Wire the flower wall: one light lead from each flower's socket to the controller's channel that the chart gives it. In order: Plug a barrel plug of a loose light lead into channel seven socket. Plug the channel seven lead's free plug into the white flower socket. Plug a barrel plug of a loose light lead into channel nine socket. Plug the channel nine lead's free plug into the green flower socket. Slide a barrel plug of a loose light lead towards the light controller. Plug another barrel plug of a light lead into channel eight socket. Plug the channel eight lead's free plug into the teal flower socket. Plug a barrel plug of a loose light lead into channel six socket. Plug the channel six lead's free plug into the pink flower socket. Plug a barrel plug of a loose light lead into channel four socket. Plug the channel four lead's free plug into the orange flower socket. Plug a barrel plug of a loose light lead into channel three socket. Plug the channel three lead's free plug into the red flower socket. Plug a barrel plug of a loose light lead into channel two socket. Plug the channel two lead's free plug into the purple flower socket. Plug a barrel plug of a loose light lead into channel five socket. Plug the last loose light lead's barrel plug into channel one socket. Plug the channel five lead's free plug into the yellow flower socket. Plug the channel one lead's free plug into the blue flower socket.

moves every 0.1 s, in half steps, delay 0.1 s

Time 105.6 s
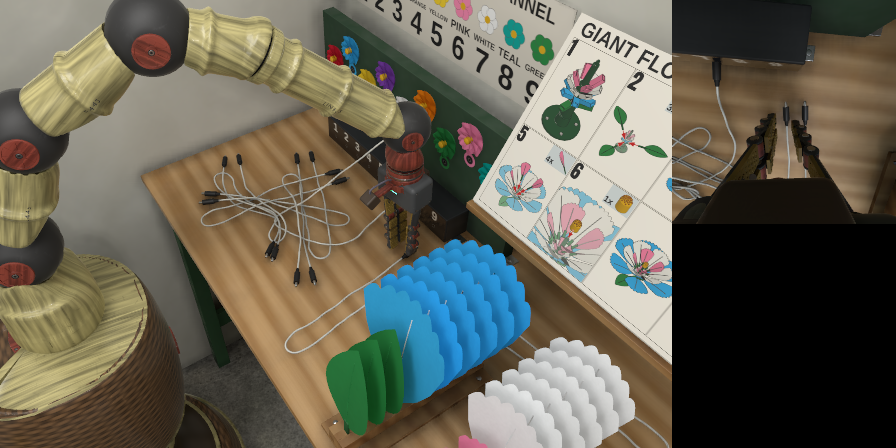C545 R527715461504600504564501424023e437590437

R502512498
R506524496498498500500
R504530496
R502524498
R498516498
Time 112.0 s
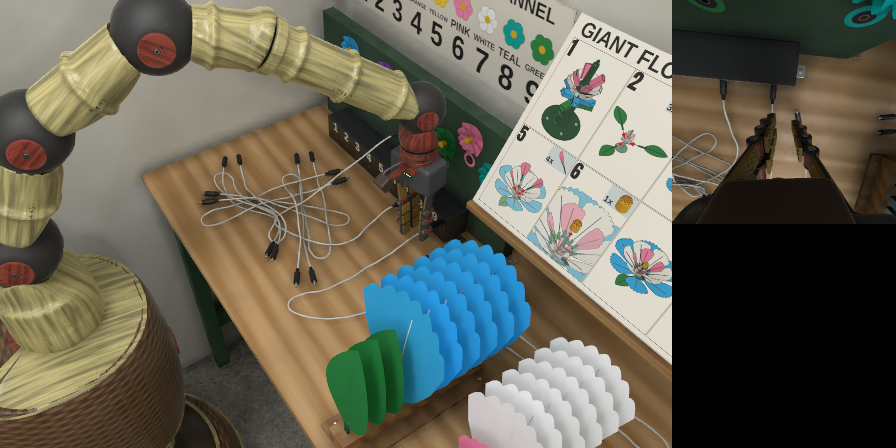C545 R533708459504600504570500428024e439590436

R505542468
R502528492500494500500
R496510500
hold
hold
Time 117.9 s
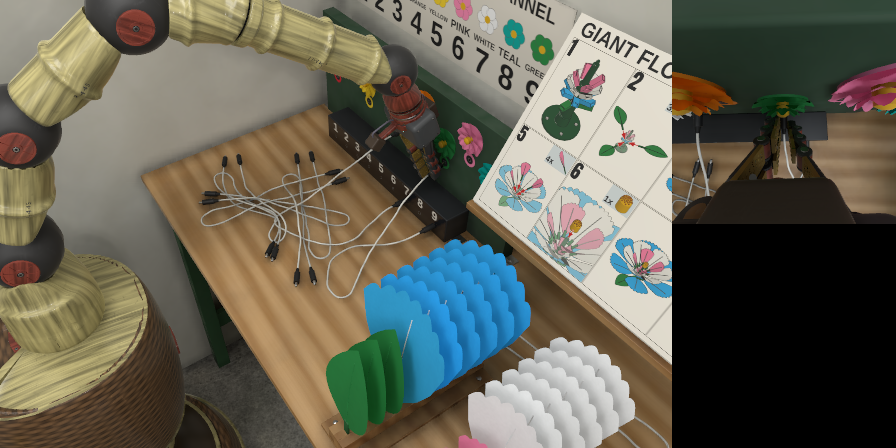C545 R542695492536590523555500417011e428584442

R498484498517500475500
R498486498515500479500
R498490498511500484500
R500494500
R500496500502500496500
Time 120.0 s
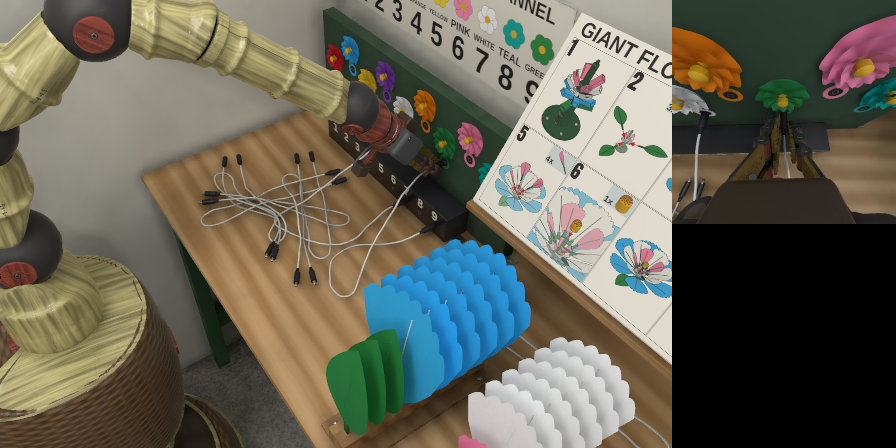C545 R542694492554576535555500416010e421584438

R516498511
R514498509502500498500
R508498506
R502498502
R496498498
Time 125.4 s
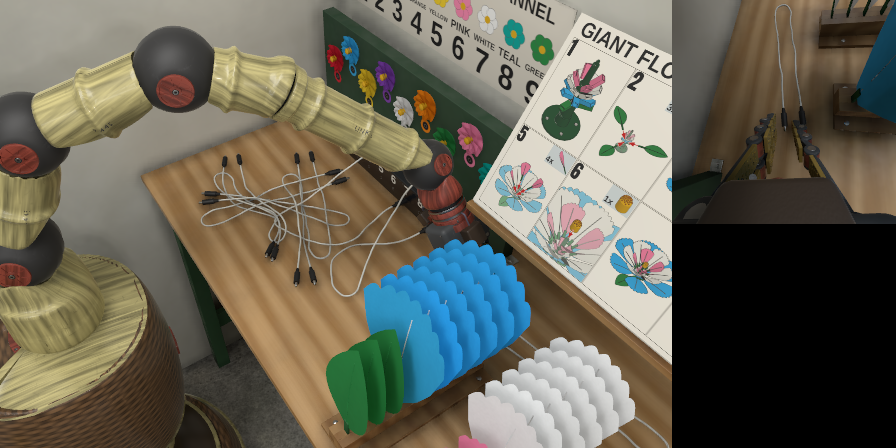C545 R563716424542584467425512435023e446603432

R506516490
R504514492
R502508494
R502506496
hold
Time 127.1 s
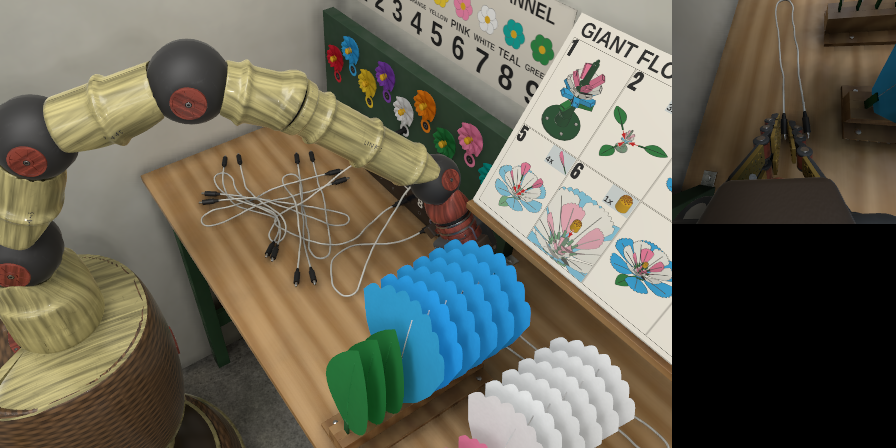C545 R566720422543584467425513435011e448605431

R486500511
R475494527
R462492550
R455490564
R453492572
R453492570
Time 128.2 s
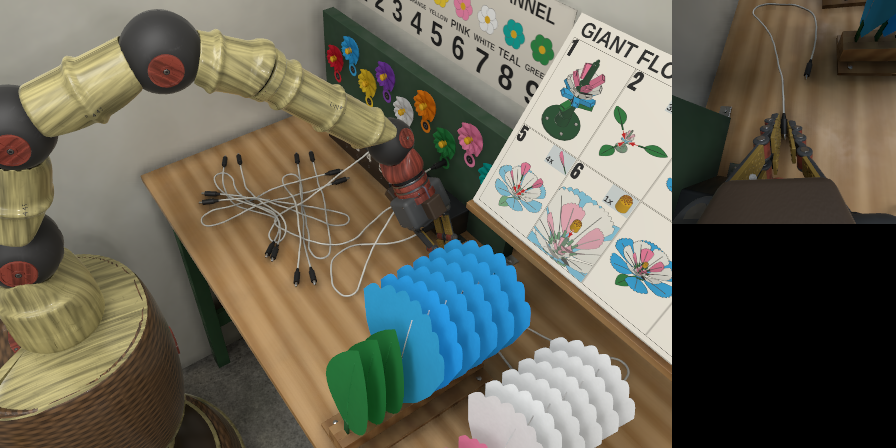C545 R546719449543584466425512435011e436600445

R470500547
R479502531
R485502517
hold
hold
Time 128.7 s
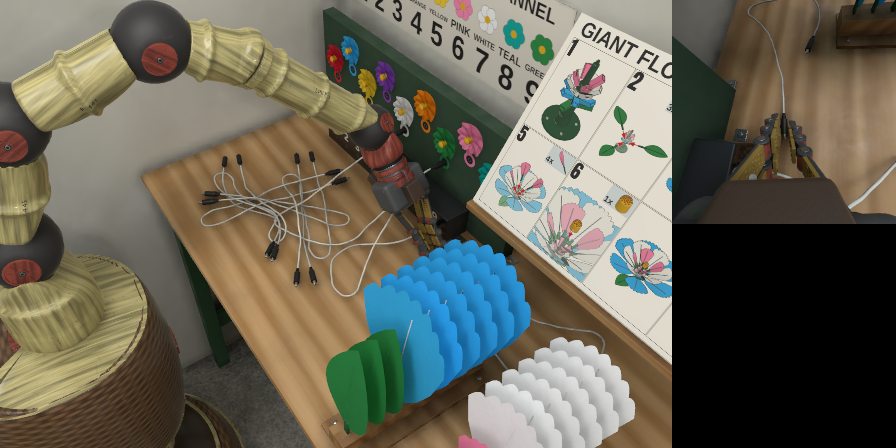C545 R540720459543584466425512435011e433599448

hold
R498498498500500500514
hold
hold
hold
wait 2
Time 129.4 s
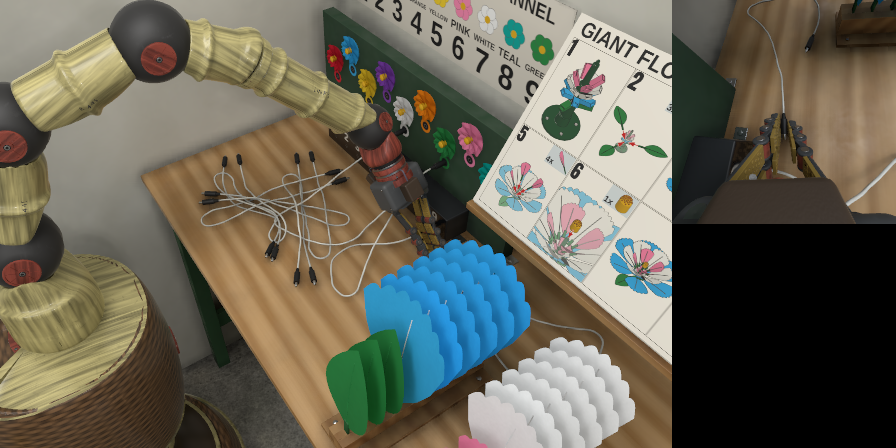C545 R540720459542584466425512435017e433599448

hold
hold
R500496498
R498478498
R498458492500502500500
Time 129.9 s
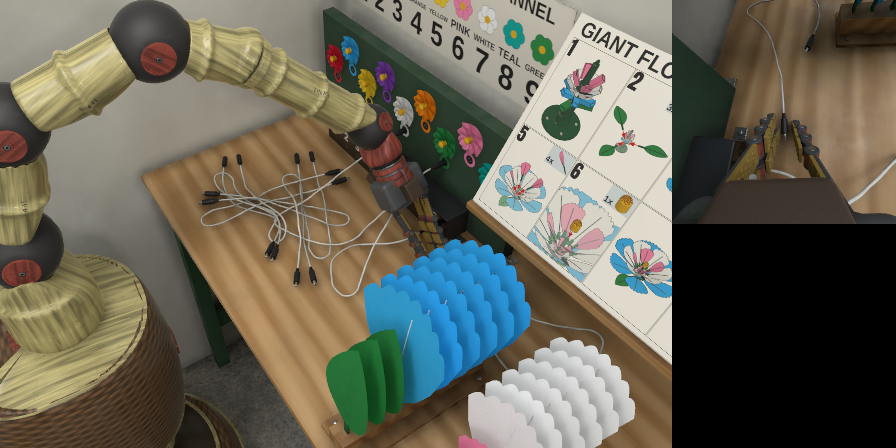C545 R540720459542584466425512435024e433599448

R510452458500506500500
R521466421498510500500
R532482395496512500500
R535492391496512500500
R537498393496510500500
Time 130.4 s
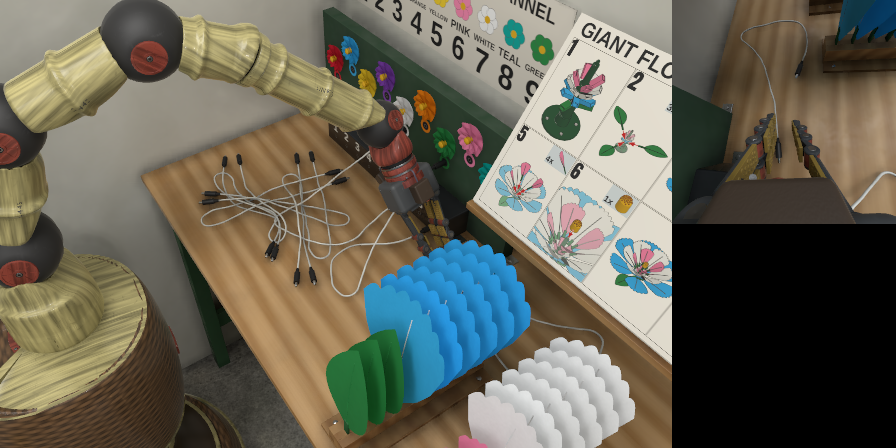C545 R545712443540584462421511440025e435597440

R538500400496508500500
R538500418
R535502435498502502500
R526502457498500502500
R515500473
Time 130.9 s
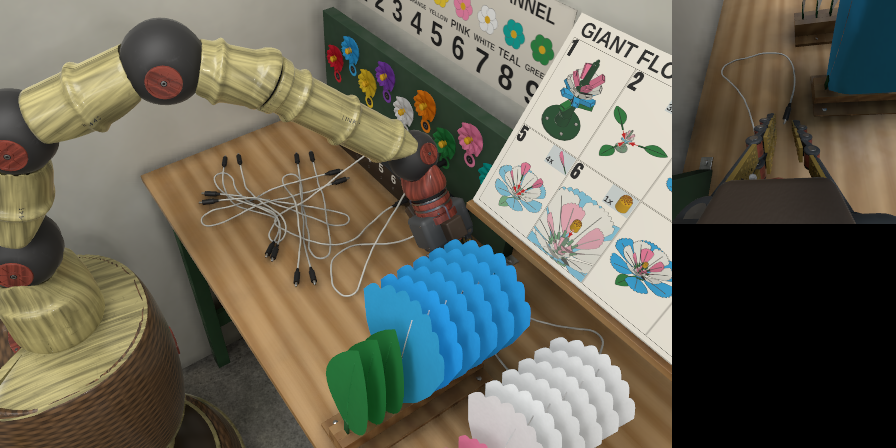C545 R555714422537583459418508444025e442600433

R506498490
R500494498498500500500
hold
hold
hold
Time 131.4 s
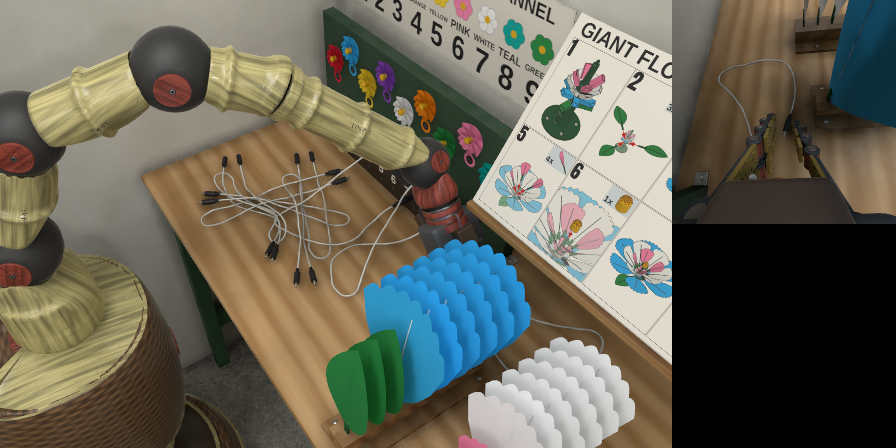C545 R557714420536583458418507444025e443601433

R496500504502516496500
R496502506506532494500
R498506508506540496500
R500506506504538498500
R500512500502526500500
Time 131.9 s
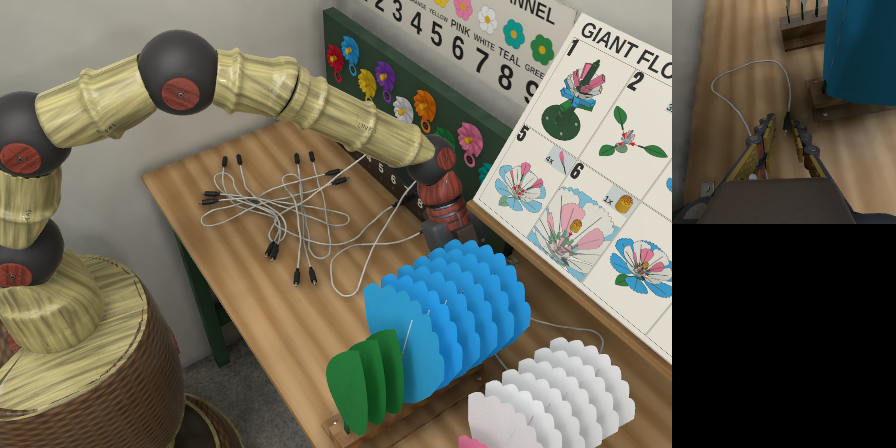C545 R557715421529584454408511462025e447605435

R500516492
R499518486
R501514486
R500510492
R500506496
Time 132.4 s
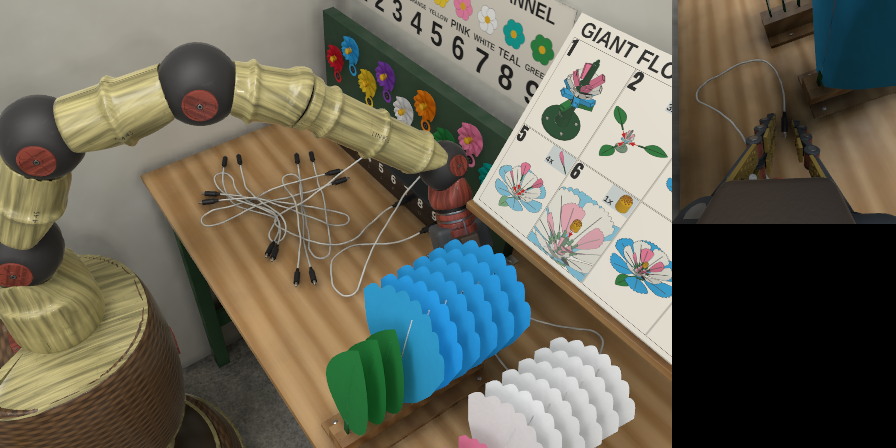C545 R557720418525584452405511470025e450609435

R498504498
R498504498500500500484
hold
hold
hold
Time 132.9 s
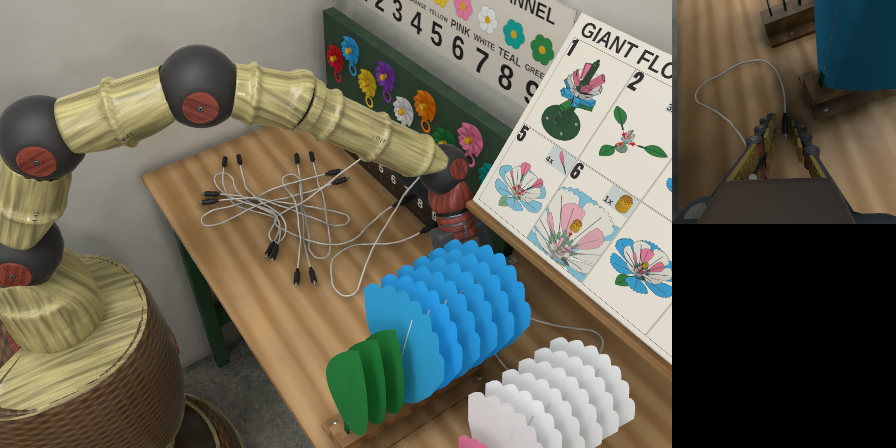C545 R558720418526584453405512470023e450609434

hold
hold
hold
hold
R494504498498500502497
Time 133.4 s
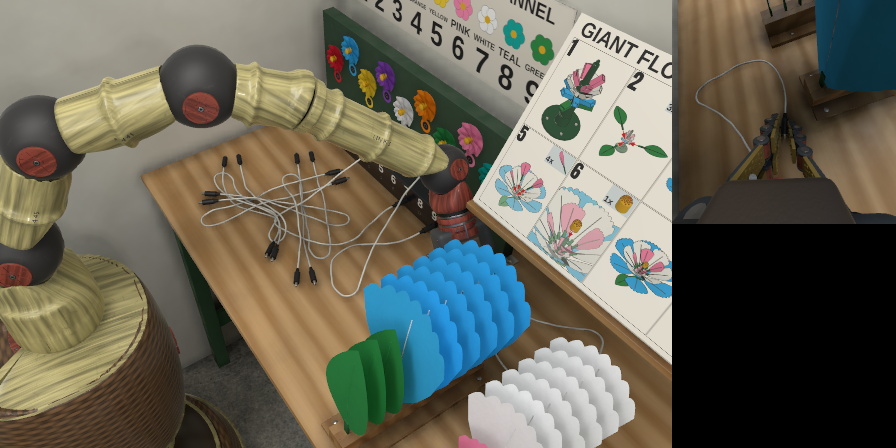C545 R558720418526584453405512470011e450609434

hold
hold
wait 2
R484498511
R471494527500498502500
R456492546498496504500
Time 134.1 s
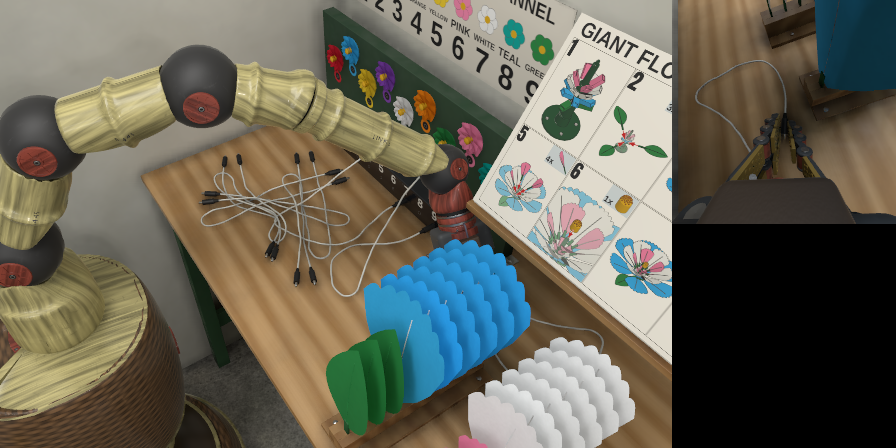C545 R557720419525584452405511470011e449608435

R445490558498494502500
R441490566498492502500
R439492565500490502500
R441496566500490504500
R441498564500490504500
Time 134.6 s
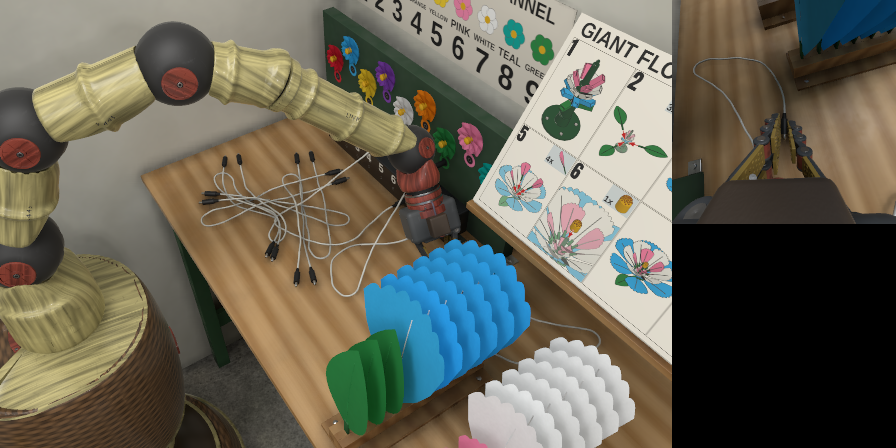C545 R543719434527584453407509463011e439602442

R443498562500492504500
R443498560500492504500
R452500552
R460502542500496502500
R475504527500498504500
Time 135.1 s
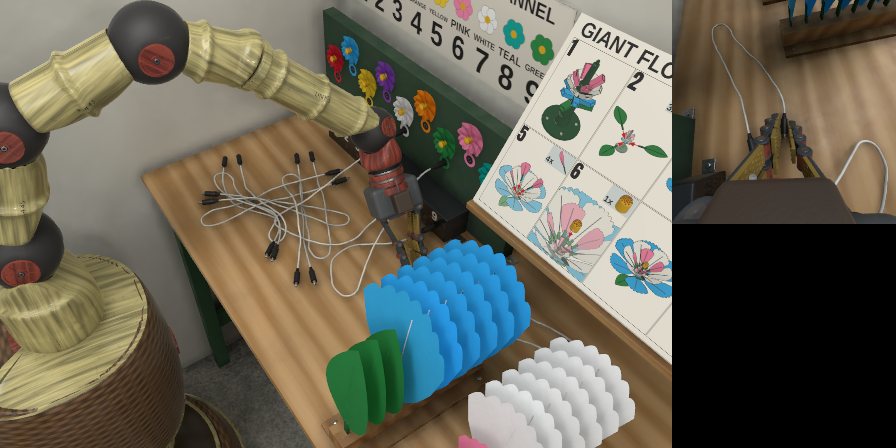C545 R530720449528584454410507457011e432598447

R483500517
hold
hold
R498500498
hold
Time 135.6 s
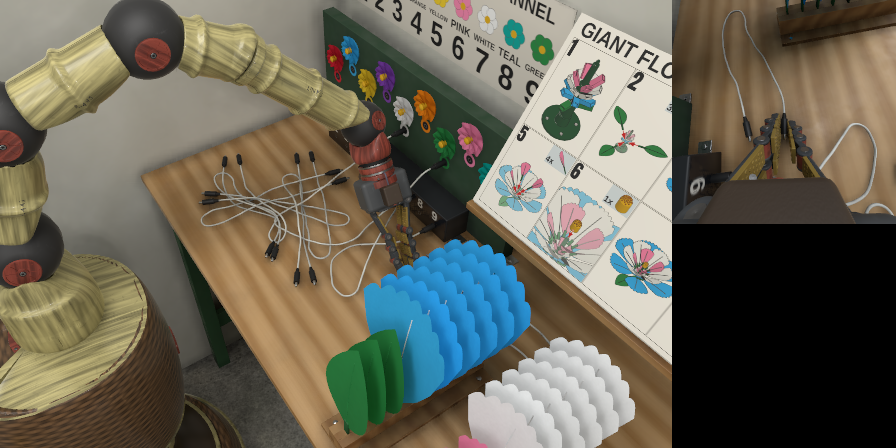C545 R527720452527585454410505456011e431598448

hold
R498496498
hold
hold
hold
R500498498500500500513
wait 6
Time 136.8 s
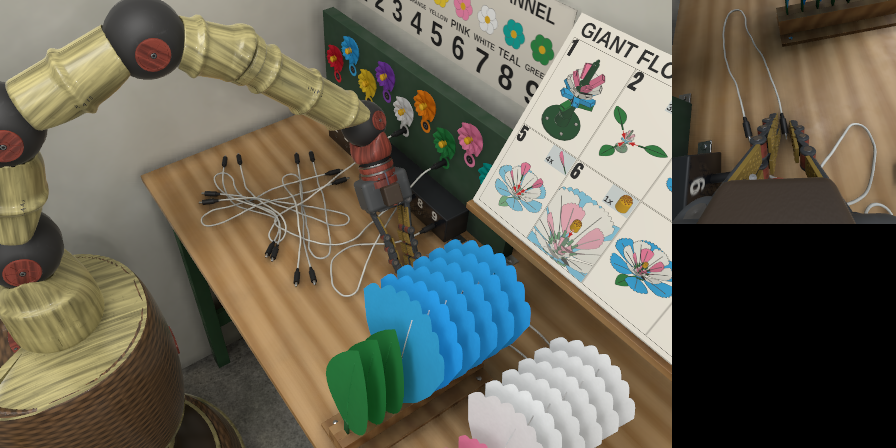C545 R527720452527585454410505456023e431598448

hold
R498488500500498500500
R496468502500494502500
R494452504504478506500
R492460500511448513500
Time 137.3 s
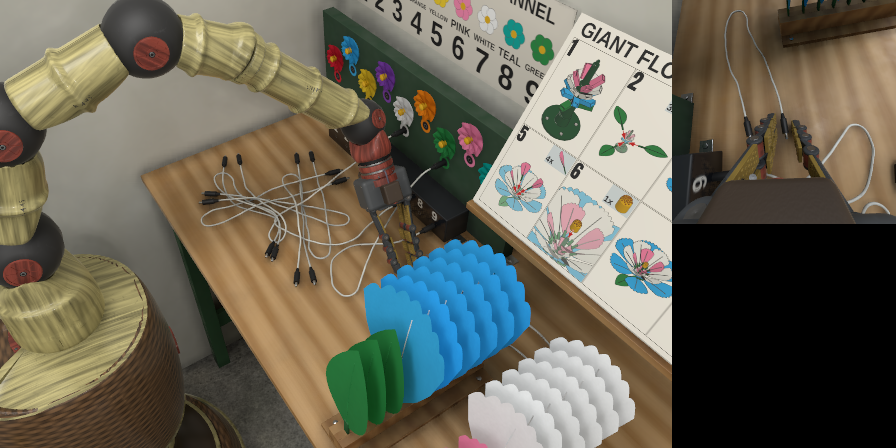C545 R527717452528585455411504454024e429595447

R490476492515424517500
R495488488515420519500
R498494490511426518500
R500500492509430520500
R498500494505430520500
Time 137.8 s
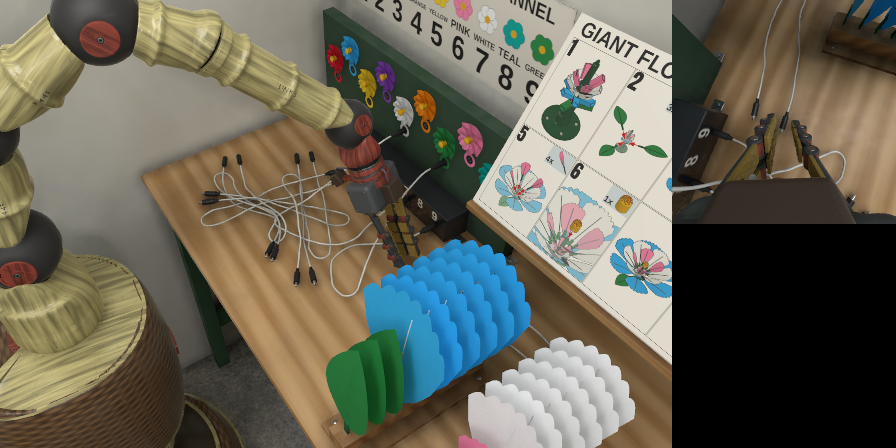C545 R525712451533593484454501411024e422585436

R498496492505430520500
R500496492503428520500
R500498490501422522500
R502498492499416520500
R502500492497408514500
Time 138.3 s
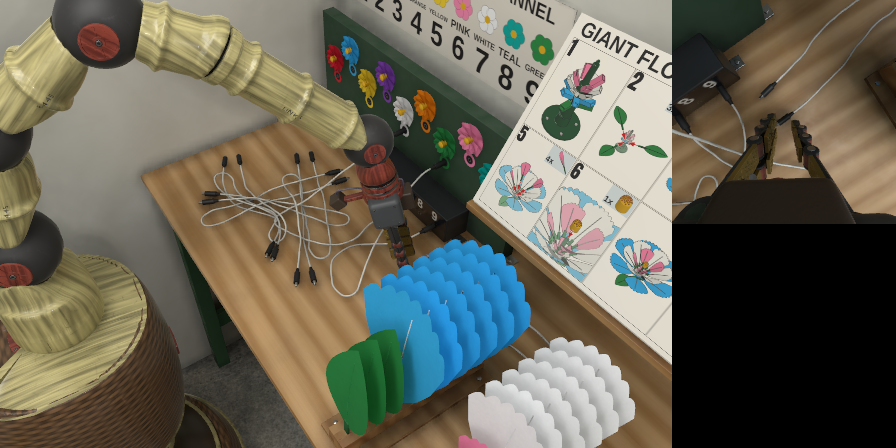C545 R526713449520598503516500401024e428584431

R502502492498402510500
R502502492496398506500
R504500496496398504500
R504500498494398504500
R504500500494398504500
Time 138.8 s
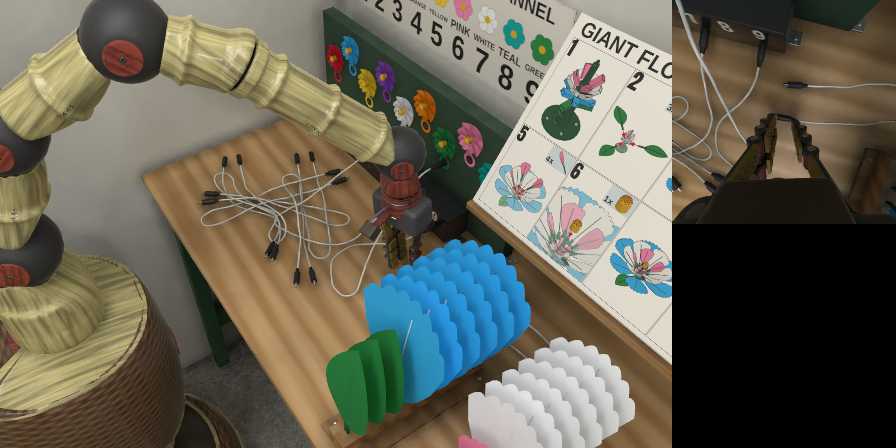C545 R527714448506599510585500447024e435588429

R502502500494400502500
R504502500494404500500
R506500496494416500500
R506500494496434500500
R504498494498456498500
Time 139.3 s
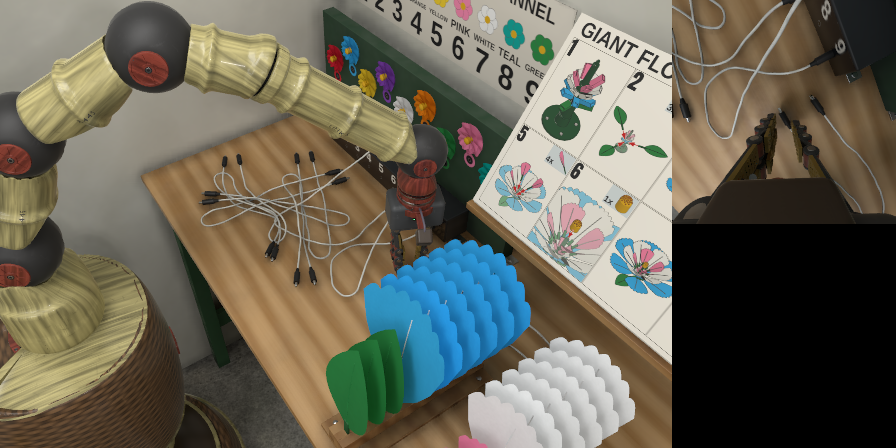C545 R529715447498600506597501525024e440592430

R502498496498472498500
hold
hold
hold
R500498502500480500500
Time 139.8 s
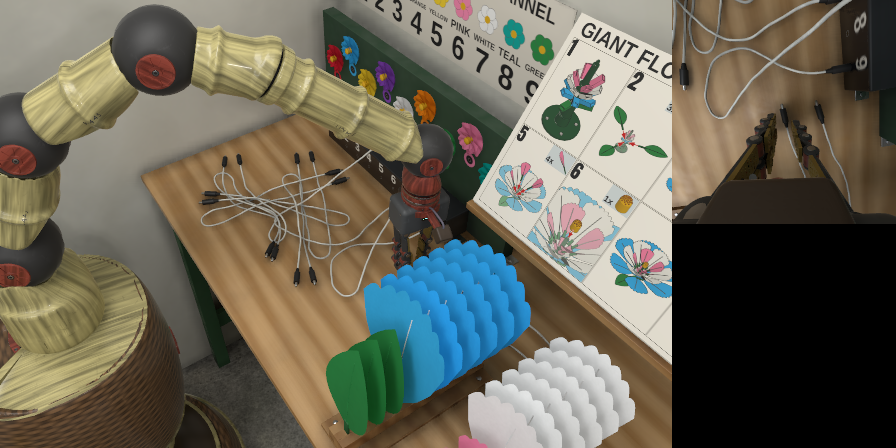C545 R530715447498600505591500542024e441593430

R504502502500462500500
R504512502500468500500
R502520502
R498524500
R496522500
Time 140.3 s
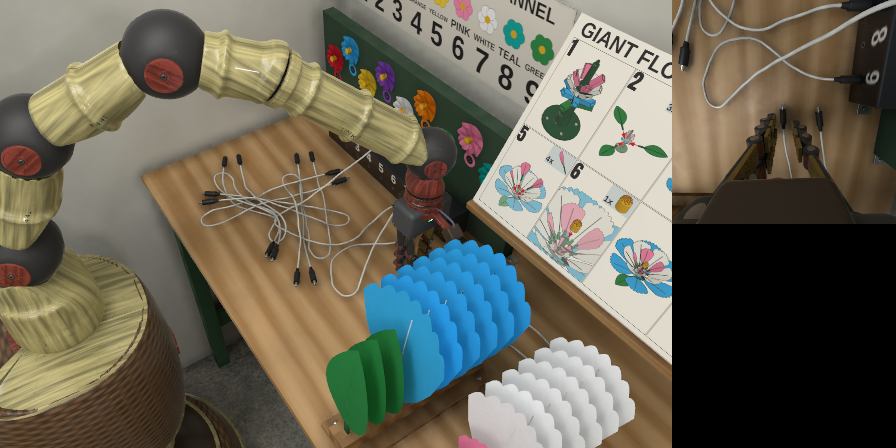C545 R531718447497600504582500557024e443595431

R496516500
R498508500
R498502500
R498502500500500500476
hold
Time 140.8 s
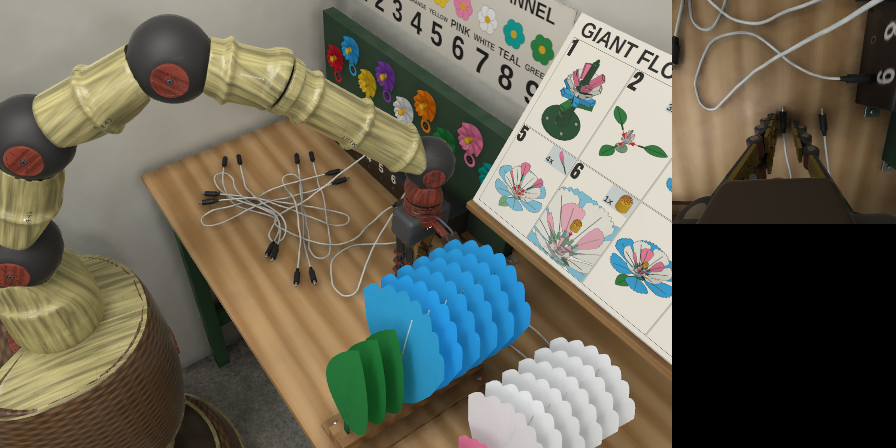C545 R530721447497600504582500557024e444596431

hold
hold
hold
hold
R500500502
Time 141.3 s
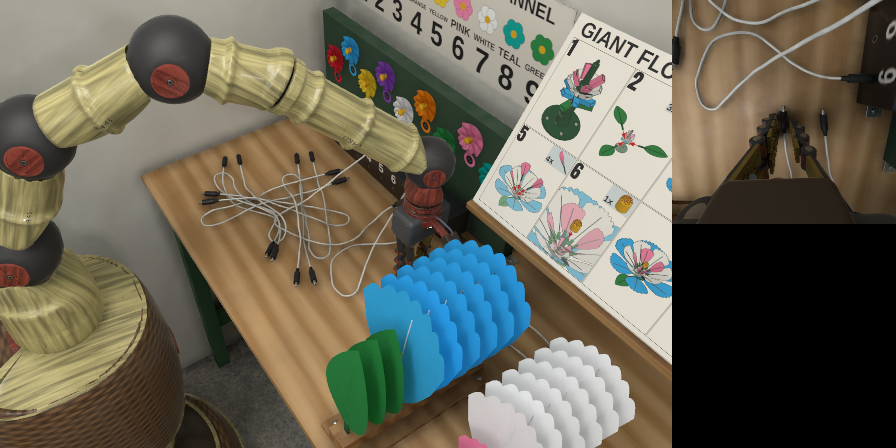C545 R530722447496600504582501557011e444597431

hold
hold
hold
hold
hold
R492482510500514500500
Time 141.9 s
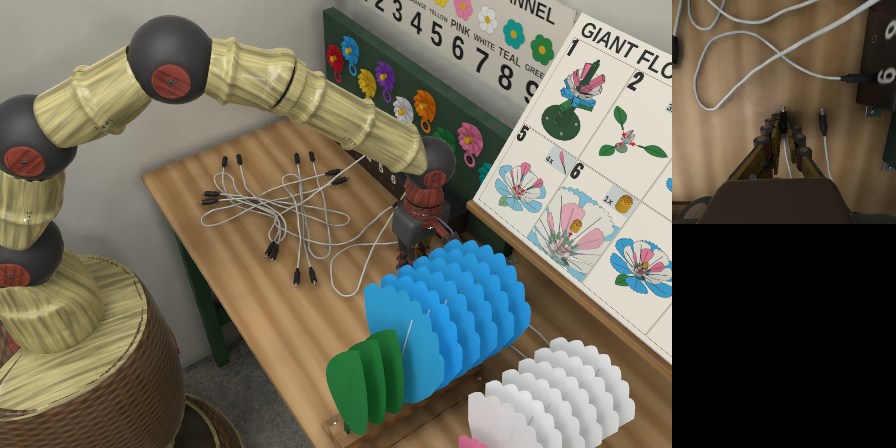C545 R531722447497600504582501557010e444597431

R487466517500530498500
R489452526500556498500
R489456528500576500500
R493464530500588500500
R495474532500590500500
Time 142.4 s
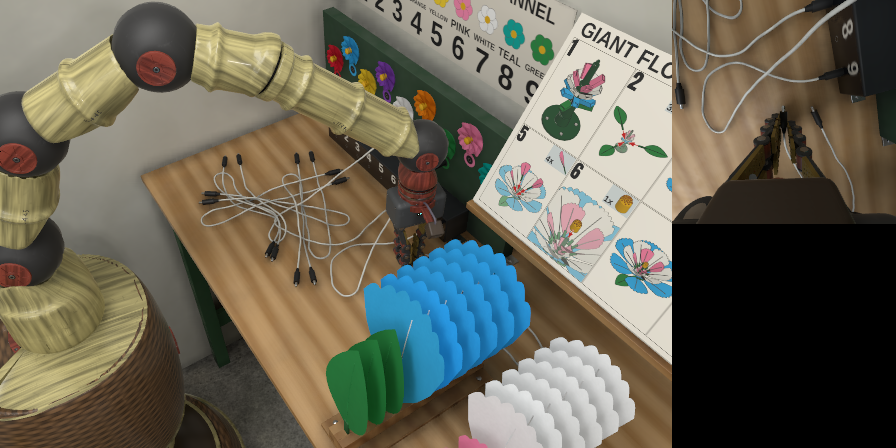C545 R528714452499600505598500518010e439591433

R496476538500590500500
R496480542500590500500
R498486550500590500500
R498490558500588500500
R493500572500578500500
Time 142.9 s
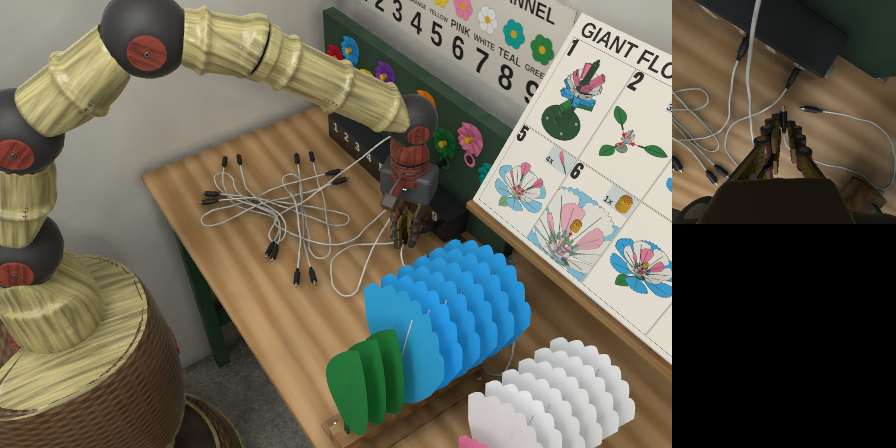C545 R528710463503600504582500443010e436590438

R487508581502564498500
R485522573502538498500
R490530554
R497530528
R502522510
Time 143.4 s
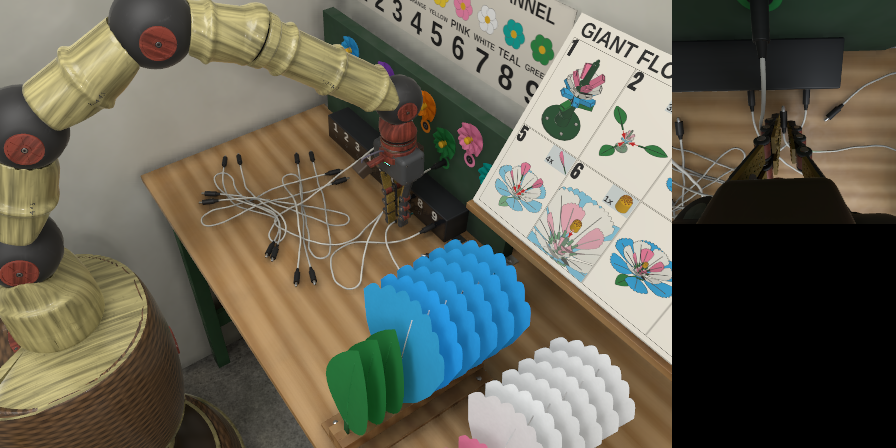C545 R526715480505600503556500417010e437593445

R502510500
R498502498500500500500
hold
R498496500
hold
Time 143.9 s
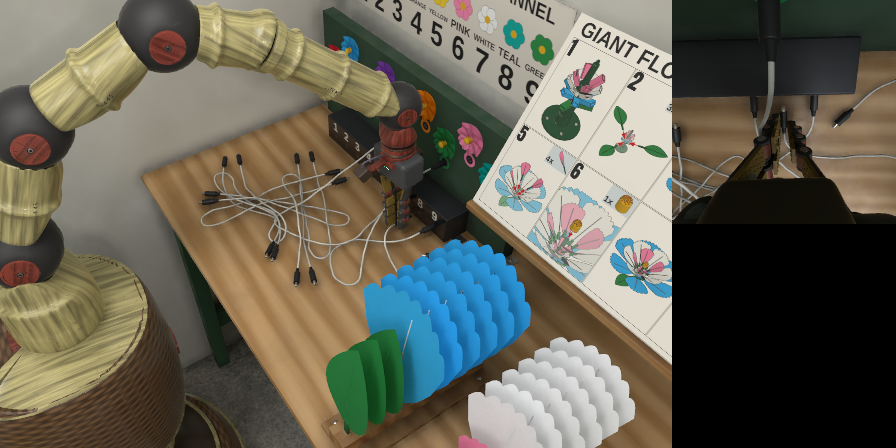C545 R526718480504600503556500417010e438594446

hold
hold
R498496496
hold
hold
hold
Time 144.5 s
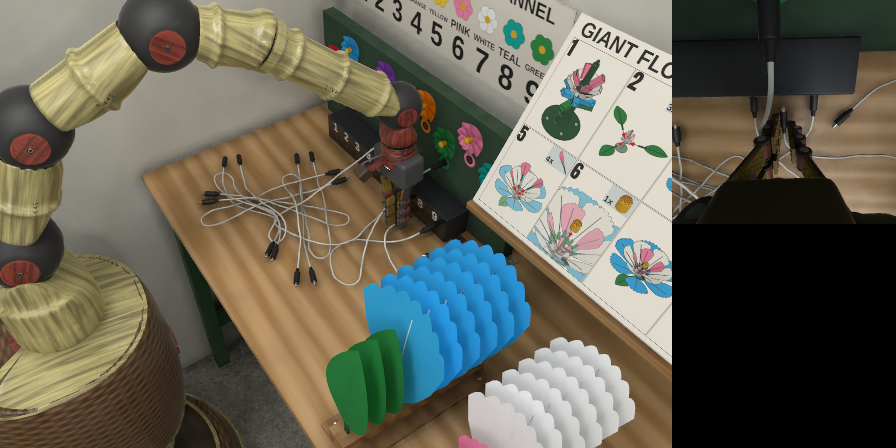C545 R526717480504600503556500417010e438594446

R506498502
R512498507500502500500
R516498509
R514496509
R512496507
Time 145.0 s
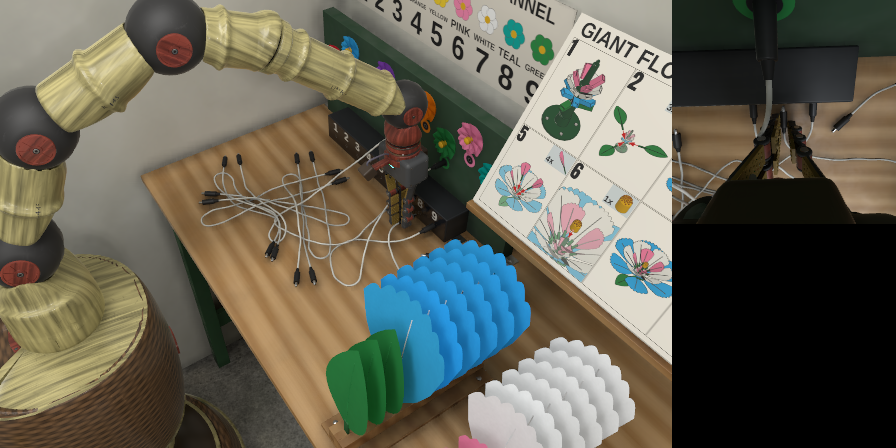C545 R529718482504600503555500417010e440596447

R512494507
R512496507
R516496509500500498500
R518496511
R520496511
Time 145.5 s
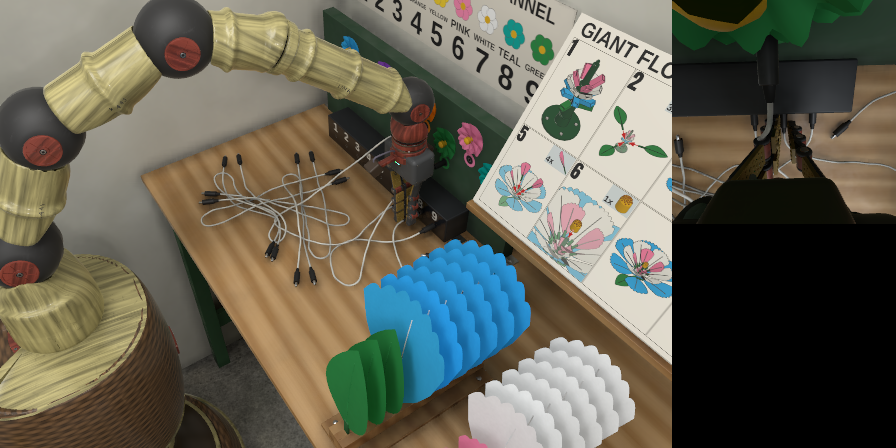C545 R531718483503600502555500417010e443598448

R520496511
hold
R504496500
R494496496
hold
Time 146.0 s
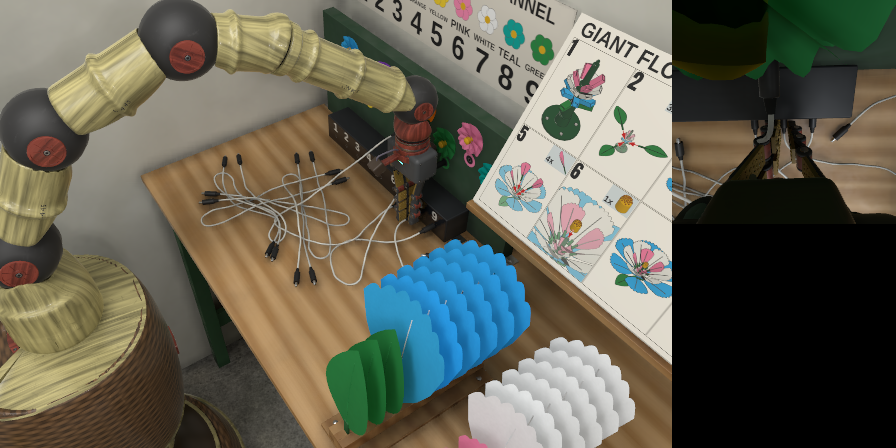C545 R532718484504600503555500417010e443598448

R494494496
R494494496
hold
hold
R496496498
hold
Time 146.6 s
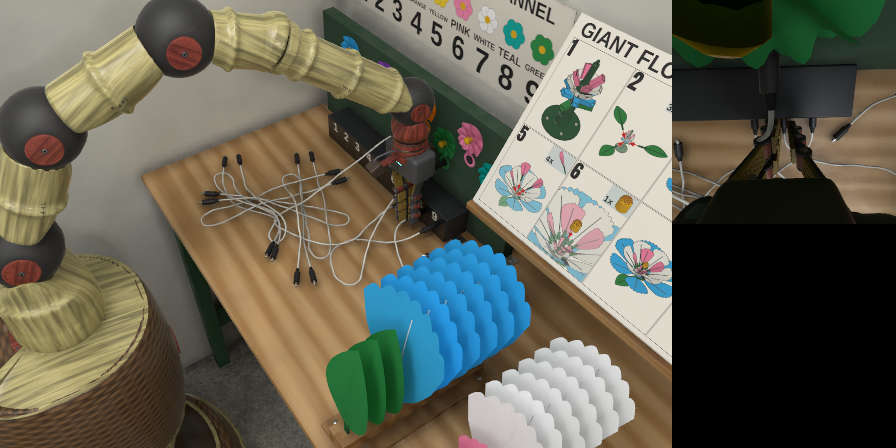C545 R532718484505600503555500417010e442597448

hold
hold
R496496498500500500514
hold
hold
hold
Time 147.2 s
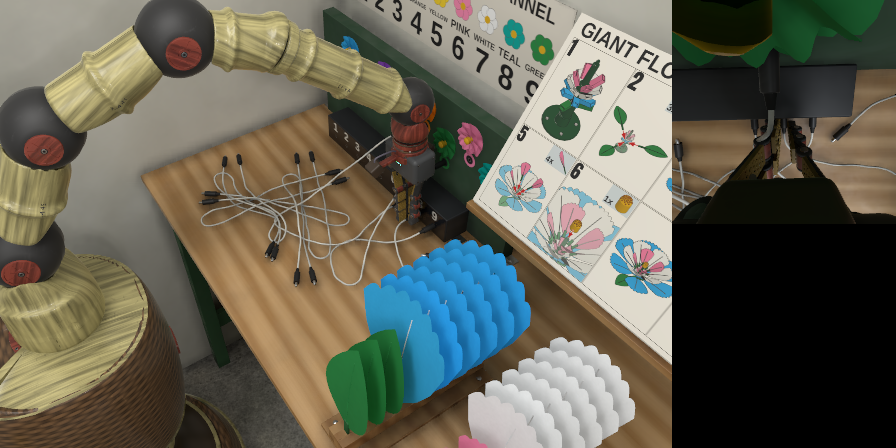C545 R532718483505600503555500417013e442597448

hold
hold
R496488496500498500500
R489468486500492500500
R481454465500476500500
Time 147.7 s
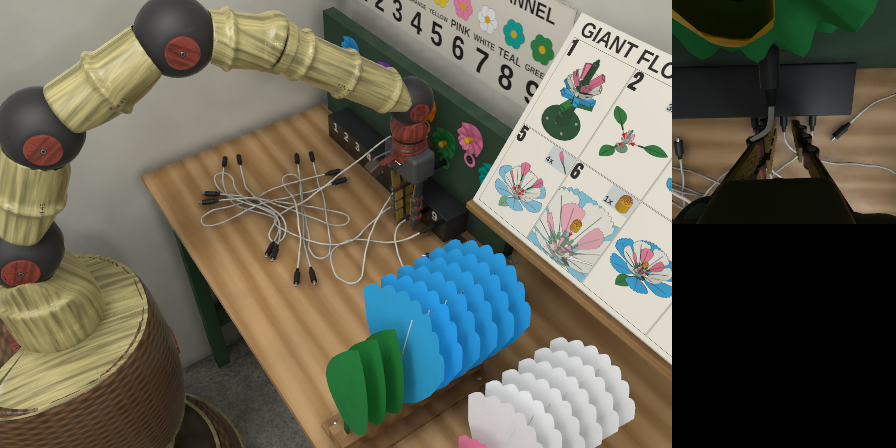C545 R531716483505600503557500418024e441596447

R475460435500444500500
R474480417500418502500
R483496421500406502500
R498504442500404502500
R514508465500402500500
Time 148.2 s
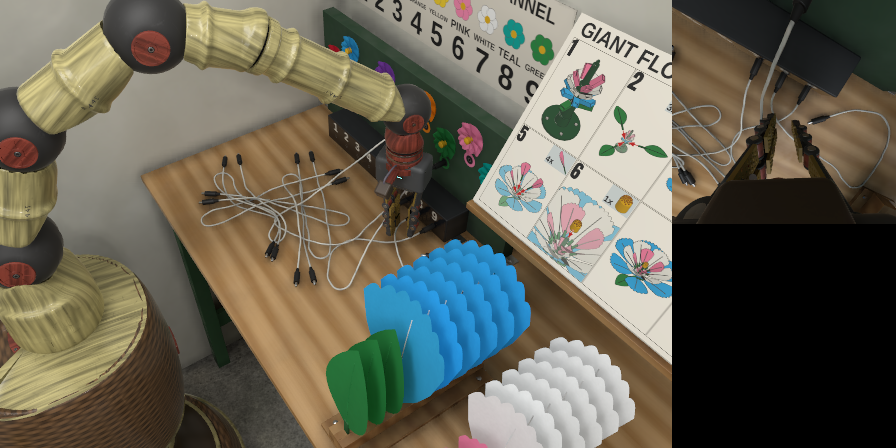C545 R527711466502600506595500470024e437591438

R525510479500402500500
R533510481500402500500
R539510480500404500507
R545506476500406500500
R545502478500412500500
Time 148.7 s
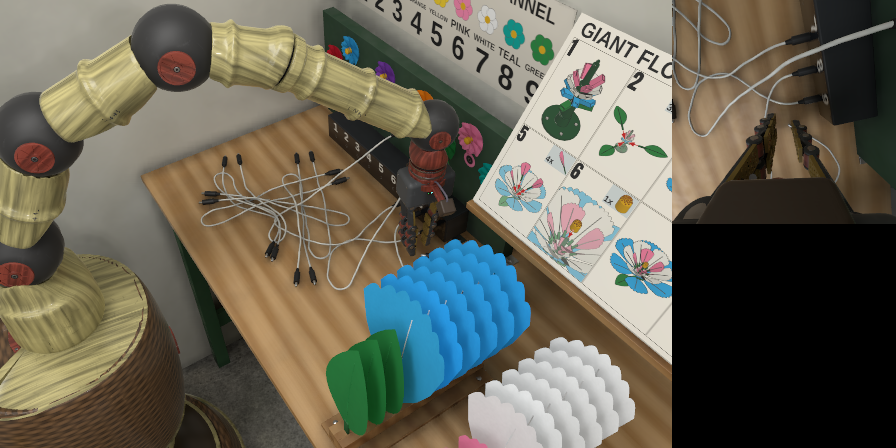C545 R536715460496600505586501551024e446598437

R541500484500424498500
R528500491500440498500
R516498497500460498500
R506496500500478498500
R500498500500490500500
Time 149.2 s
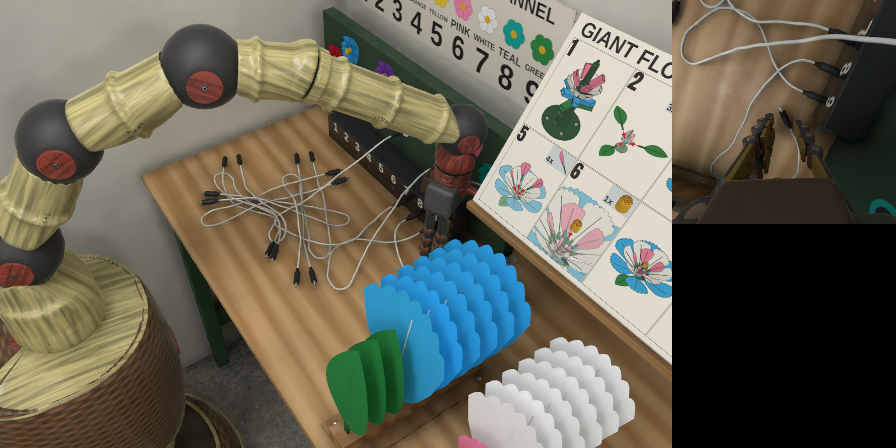C545 R543715458495600503553500585031e452603437

hold
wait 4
R498496502
hold
R496496502
hold
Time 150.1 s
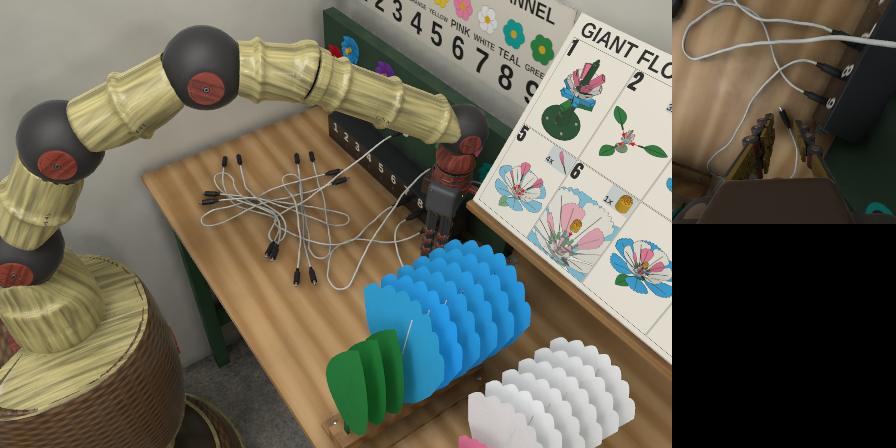C545 R543715458495600503552500585031e452603437

hold
hold
R504508500500492500497
R508520500500486500500
R506528500500488500500
R502524502
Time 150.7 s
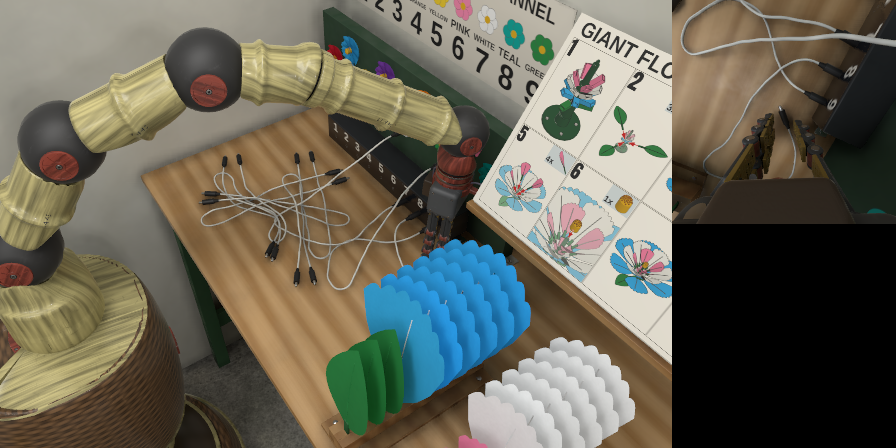C545 R544718459494600503547500588031e454606437

R498514502
R496508500
hold
R496502500
hold
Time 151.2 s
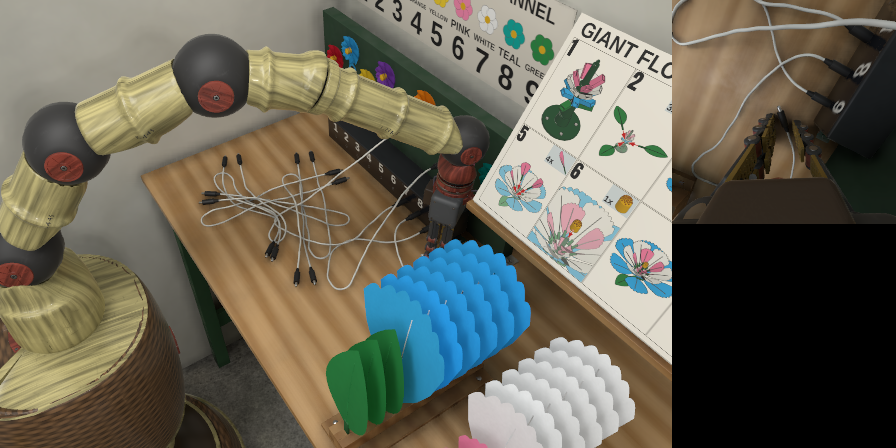C545 R545721459495600503546500589028e455607437

R498502500500500500472
hold
hold
hold
hold
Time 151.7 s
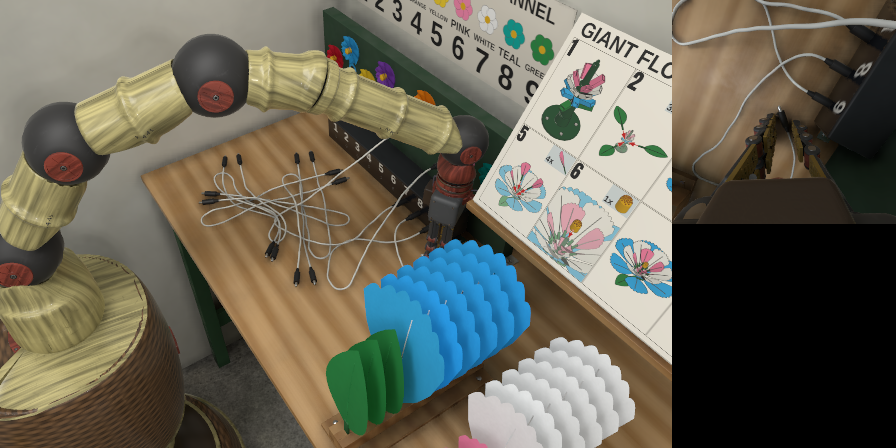C545 R544722458495600502546501589019e455607437

hold
hold
hold
hold
hold
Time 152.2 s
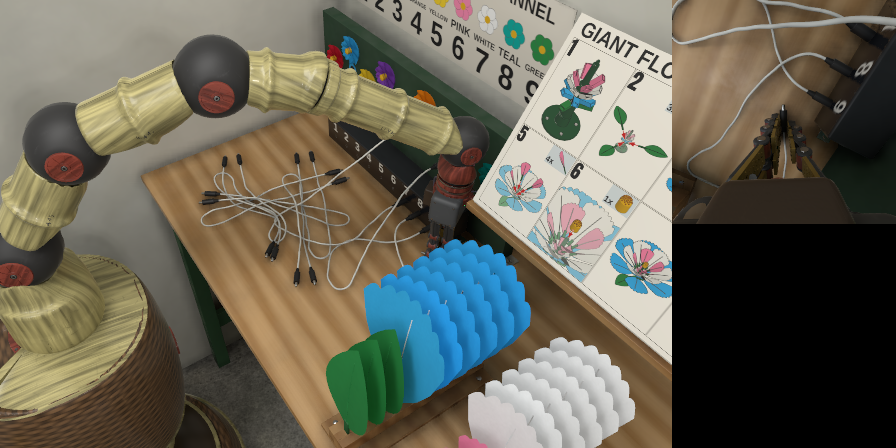C545 R545722458495600502546500589010e455607437

R490488502500518500500
R482476501500540500500
R474466497502564500500
R468464493502582500500
R466470489502592502500
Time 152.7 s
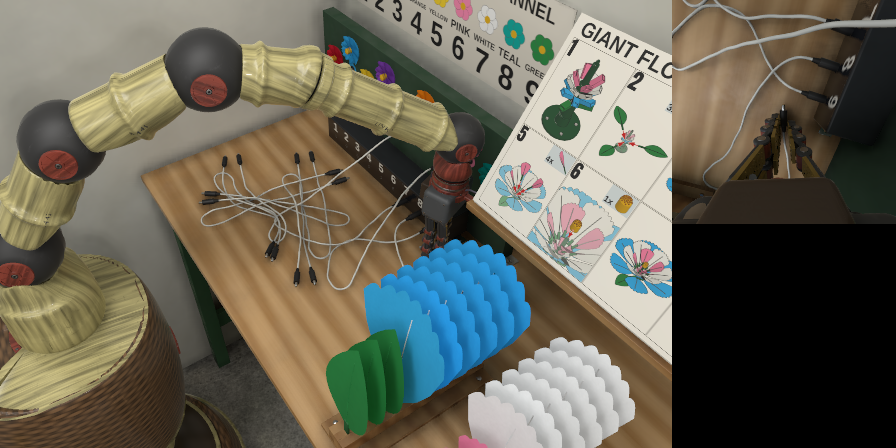C545 R541718458496600505572500570010e450601436

R468472489504594502500
R475470487508592502500
R483460485512592503500
R487450483516592501500
R493442482520592497500
